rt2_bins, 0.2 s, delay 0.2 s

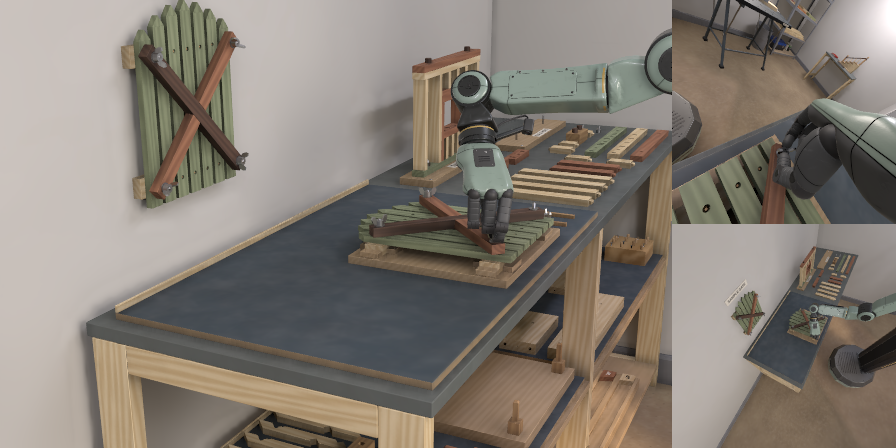R 596 -40 78, 0 -1 -100, -9 100 -1, 1, tips 22 41 128, 24 70 130, 8 53 80, -14 50 72. Base. Camera 725 1496 580, 9 -95 -29, -100 -8 -2

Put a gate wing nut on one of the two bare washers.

0 127 128 128 127 130 63 255 128 128 128 128 128 128 128 128 128 128 128 128 128 128 128
